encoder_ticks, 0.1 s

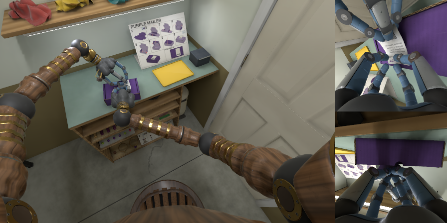R joints 7 29 -74 96 -33 -72 21, 726 181 955, 92 10 -38, 17 76 63, 5, tips 0 -12 179, 13 0 180, 0 13 181, -12 1 180. L joints 38 69 -83 60 103 -77 -35, 815 184 952, -7 -57 -82, -63 66 -41, 25, tips 0 22 179, 22 0 179, 0 -22 179, -23 0 179. Torso joints 414. Base. Head -7 57. Camera 102 -7 1645, 54 -7 -84, -13 -99 0
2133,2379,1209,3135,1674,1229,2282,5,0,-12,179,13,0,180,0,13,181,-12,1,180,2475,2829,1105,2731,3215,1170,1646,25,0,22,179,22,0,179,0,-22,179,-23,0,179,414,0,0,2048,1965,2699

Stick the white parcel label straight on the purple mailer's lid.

2141,2373,1211,3137,1673,1242,2291,0,0,-9,177,7,0,176,0,6,176,-6,0,176,2469,2821,1102,2717,3212,1172,1637,35,0,32,184,23,0,179,0,-23,179,-42,12,186,413,0,0,2048,1965,2699
